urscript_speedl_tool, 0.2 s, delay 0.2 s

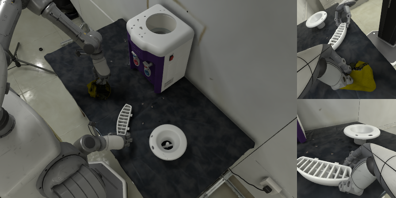R -124 1058 436, 9 82 57, 99 0 -15, 39, tips 14 23 134, 25 77 136, 7 78 136, -12 71 131. L -257 989 715, -29 95 7, -62 -24 75, 1, tips 16 -37 135, 26 -53 135, 9 -54 137, -11 -51 131. Base. Camera 1088, 1 85 52, 100 -1 0

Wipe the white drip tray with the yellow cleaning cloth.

speedl(in_tool([0.070, 0.041, 0.045, 0.54, 0.04, -0.74]), a=5) # right
rq_move(197) # right
set_thumb([0.005, 0.001, -0.001]) # right
set_index([0.000, 0.000, 0.000]) # right
set_middle([0.000, 0.000, 0.000]) # right
set_ring([0.000, 0.000, 0.000]) # right
speedl(in_tool([0.000, 0.000, 0.000, 0.00, 0.00, 0.00]), a=5) # left
rq_move(255) # left
set_thumb([0.000, 0.000, 0.000]) # left
set_index([0.000, 0.000, 0.000]) # left
set_middle([0.000, 0.000, 0.000]) # left
set_ring([0.000, 0.000, 0.000]) # left
set_base([0.000, 0.000, 0.00])
